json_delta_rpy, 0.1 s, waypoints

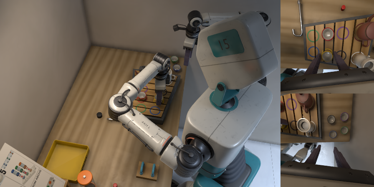R 409 -320 138, 0 0 -100, 33 -94 0, 56. L 394 -52 75, 0 0 -100, 64 -77 0, 56. Base. Camera -95 645 1159, 41 -47 -78, -76 -65 -1

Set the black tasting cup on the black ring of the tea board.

{"right": {"position": {"x": 14.6, "y": 6.0, "z": -5.0}, "rotation": {"roll": -0.2, "pitch": -0.1, "yaw": 0.0}}, "left": {"position": {"x": 0.0, "y": 0.0, "z": 15.0}, "rotation": {"roll": 0.0, "pitch": 0.2, "yaw": -0.1}}}
